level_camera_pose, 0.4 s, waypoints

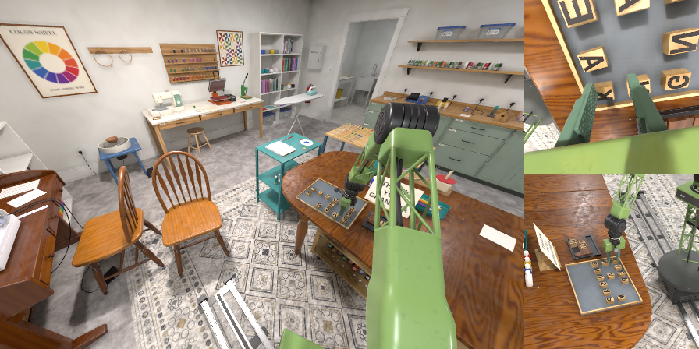R 496 826 731, 0 100 0, 67 0 74, 43. Base. Camera 878, 0 59 81, 100 0 0
R624707433500600500567500574043 B500500500

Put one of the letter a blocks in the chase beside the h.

R615710434500600500567500575043
